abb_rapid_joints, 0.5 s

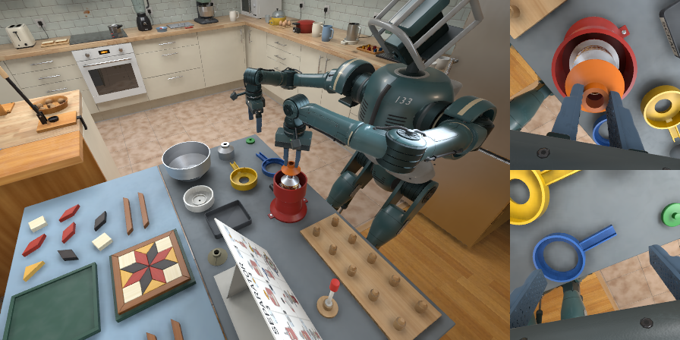R joints 48 71 -31 108 83 -110 40, 400 -402 212, 1 0 -100, -20 -98 0, 110. L joints 99 4 -90 82 -81 92 -57, 442 -58 235, 1 -1 -100, 71 -71 1, 26. Torso joints 364. Base. Camera 863 500 779, -35 -69 -64, -88 48 -4
T_ROB_R: MoveAbsJ [47.5,71.4,-31.5,107.9,82.6,-110.1,39.9], vmax, fine, tool0;
T_ROB_R: g_MoveTo 110.0;
T_ROB_L: MoveAbsJ [99.1,4.4,-89.8,81.8,-81.3,91.5,-57.4], vmax, fine, tool0;
T_ROB_L: g_MoveTo 25.7;
Set_torso [364.0];
Set_base [0.0,0.0,0.0];

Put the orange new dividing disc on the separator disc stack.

T_ROB_R: MoveAbsJ [47.6,71.4,-31.5,107.9,82.7,-110.2,39.9], vmax, fine, tool0;
T_ROB_L: MoveAbsJ [96.4,4.6,-93.6,82.7,-83.4,87.1,-57.1], vmax, fine, tool0;
T_ROB_L: g_MoveTo 15.9;
Set_base [-0.2,0.0,0.0];
